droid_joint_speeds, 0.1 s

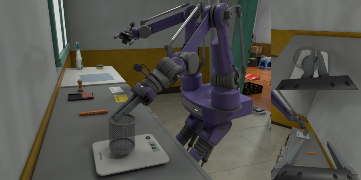R joints 17 -3 103 86 84 61, 445 -75 1179, 39 91 -12, 87 -32 37, 80. L joints 31 20 117 34 32 143, 589 478 977, 81 18 -55, 22 -97 0, 9. Torso joints 279. Camera 681 1048 1246, -25 -92 -30, -96 26 0

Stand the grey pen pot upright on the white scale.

[-0.01, 0.00, 0.00, 0.00, -0.01, 0.00, 0.00, 0.00, 0.10, 0.15, 0.00, 0.00, 0.00, 1.00, 0.000]
